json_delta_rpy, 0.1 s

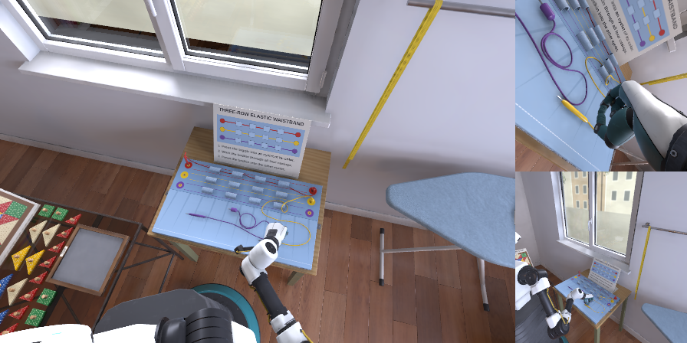R 293 -426 49, -10 -31 -95, 95 -31 0, 0, tips 18 40 106, 20 50 107, 7 44 64, -10 41 57, -22 41 51. Base. Camera 34 -292 1118, 47 -10 -88, -22 -98 -1

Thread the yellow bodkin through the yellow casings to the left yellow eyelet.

{"arm": {"position": {"x": -0.9, "y": 0.3, "z": -4.1}, "rotation": {"roll": 0.7, "pitch": -0.4, "yaw": -0.5}, "thumb": {"thumb_x": -1.0, "thumb_y": -2.9, "thumb_z": 0.3}, "index": {"index_x": -0.5, "index_y": 4.0, "index_z": 1.3}, "middle": {"middle_x": 0.0, "middle_y": 0.0, "middle_z": 2.1}, "ring": {"ring_x": 0.8, "ring_y": -0.3, "ring_z": 2.4}, "little": {"little_x": -0.3, "little_y": -0.2, "little_z": 1.7}}}
